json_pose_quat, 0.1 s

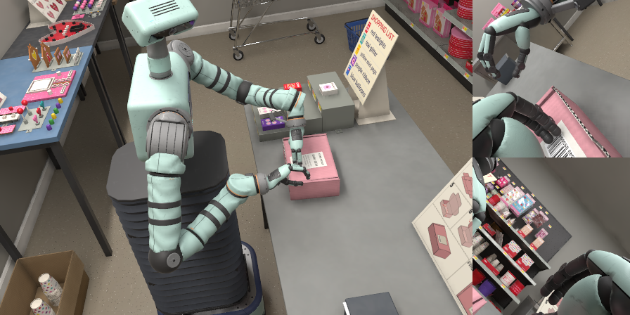R 399 -201 937, 82 3 -58, 58 2 82, 20, tips 13 23 105, 17 55 105, 3 55 105. L 407 -55 886, 1 -2 -100, 8 100 -2, 29, tips 9 -18 105, 18 -59 106, 4 -60 106. Base. Camera 211 -1153 1832, 0 78 -63, 99 -10 -12
{"right": {"position": [0.399, -0.201, 0.937], "rotation": [0.318, 0.616, 0.640, 0.332], "gripper": 0.020, "thumb": [0.013, 0.023, 0.105], "index": [0.017, 0.055, 0.105], "middle": [0.003, 0.055, 0.105]}, "left": {"position": [0.407, -0.055, 0.886], "rotation": [0.004, 0.038, 0.999, -0.008], "gripper": 0.029, "thumb": [0.009, -0.018, 0.105], "index": [0.018, -0.059, 0.106], "middle": [0.004, -0.060, 0.106]}, "base": [0.000, 0.000, 0.000]}

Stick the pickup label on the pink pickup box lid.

{"right": {"middle": [0.003, 0.056, 0.106]}, "left": {"position": [0.406, -0.054, 0.881], "rotation": [0.001, 0.037, 0.999, -0.011], "thumb": [0.018, -0.017, 0.105], "index": [0.018, -0.060, 0.106], "middle": [0.004, -0.058, 0.105]}}
